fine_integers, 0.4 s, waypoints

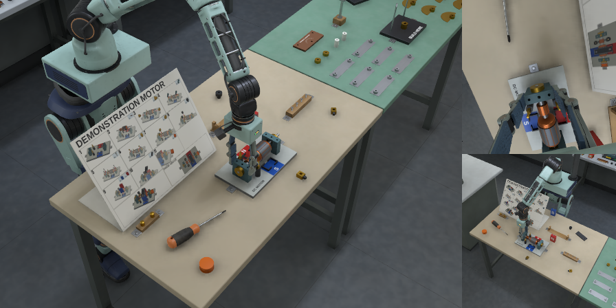R 571 49 74, 0 0 -100, -100 0 0, 59. Base. Camera 1276 -914 1301, -43 56 -71, 79 61 0
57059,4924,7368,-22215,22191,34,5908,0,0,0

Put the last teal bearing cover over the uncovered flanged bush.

57058,4925,7268,-22217,22194,44,7326,-5,3,-1
